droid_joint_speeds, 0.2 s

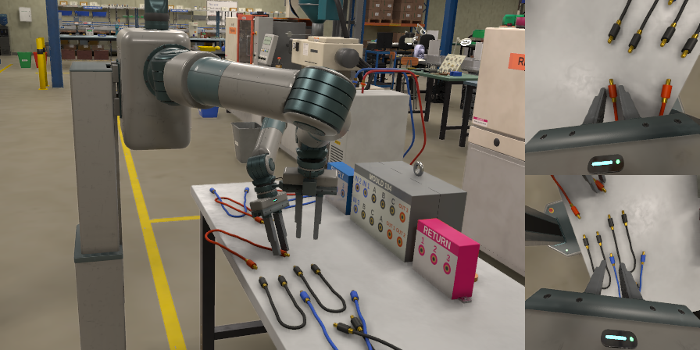R joints 97 68 -125 140 -112 64 9, 384 -308 1032, 5 11 -99, 91 -40 0, 31. L joints 74 12 -126 117 -146 58 -107, 408 -49 870, 19 -28 -94, -82 -57 0, 30. Torso joints 894. Base. Camera -99 -1466 1544, 29 92 -28, 96 -29 3

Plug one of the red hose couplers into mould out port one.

[0.00, 0.00, 0.00, 0.00, 0.00, 0.00, 0.00, 0.76, -0.03, 0.03, 0.03, -0.01, 0.00, 0.01, -0.04, 0.77, 0.000, 0.000, 0.000, 0.00]
